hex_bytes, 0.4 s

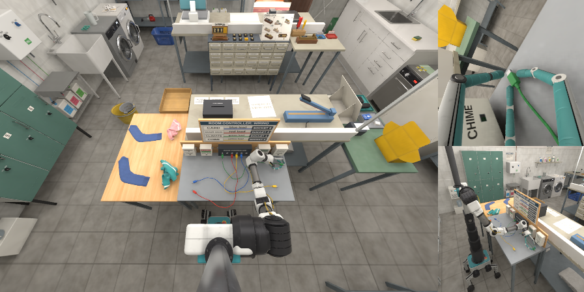R 527 1154 483, 84 55 0, -55 84 0, 29, tips 0 -22 199, 19 8 199, -18 8 199. Base. Head 0 60. Camera 2020, 0 87 49, 100 0 0

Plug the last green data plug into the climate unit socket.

800800800800800800ECE8008888037867BD8078847B4804800800800800800
